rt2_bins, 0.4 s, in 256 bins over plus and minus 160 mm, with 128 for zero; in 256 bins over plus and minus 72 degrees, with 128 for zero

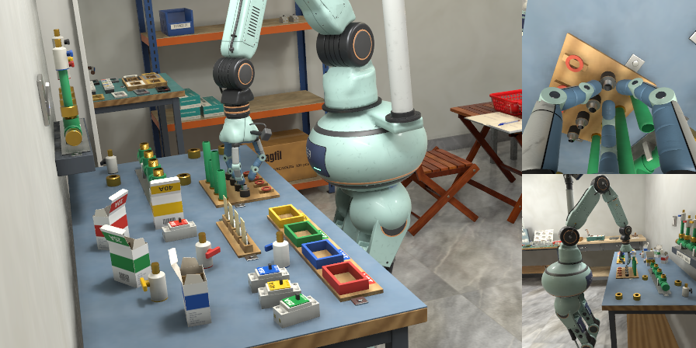R 354 201 60, 0 0 -100, 100 2 0, 22, tips 0 -19 147, 17 9 147, -17 9 147. Base. Camera 714 1767 574, -24 -92 -30, -96 27 -8

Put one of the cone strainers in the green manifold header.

0 128 128 114 128 128 128 215 128 128 128 128 128 128 128 128 128 128 128 128
